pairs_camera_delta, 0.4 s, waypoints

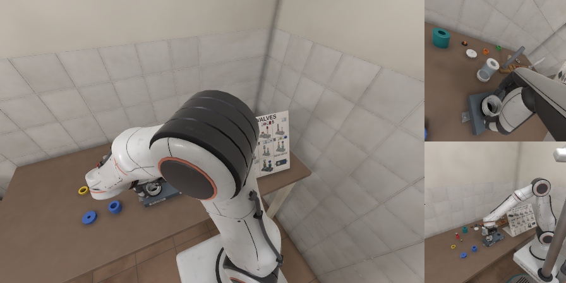R -261 195 751, 1 70 71, 36 -66 66, 40, tips 22 24 177, 22 108 178, 9 62 104, -14 57 91, -30 56 82. Base. Camera 737, 0 -70 -71

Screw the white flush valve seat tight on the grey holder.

position x=+0 y=+0 z=-2 rotation rx=+0.2 ry=-29.0 rz=-29.1 grip=-10 thumb thumb_x=-1 thumb_y=+7 thumb_z=+0 index index_x=-1 index_y=-7 index_z=+0 middle middle_x=+0 middle_y=+0 middle_z=+0 ring ring_x=+0 ring_y=+0 ring_z=+2 little little_x=+0 little_y=+0 little_z=+3
